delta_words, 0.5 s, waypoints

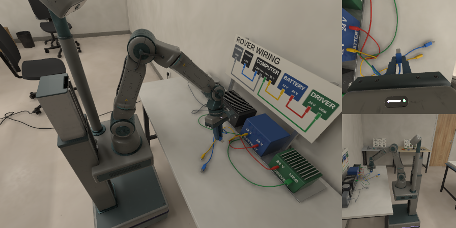R 259 637 554, 23 92 -32, -81 0 -59, 15. Base. Camera 1540, 3 67 74, 100 -4 0

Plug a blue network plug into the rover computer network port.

R left 18 up 2 away 154 ccw 37 close 7 B500500500
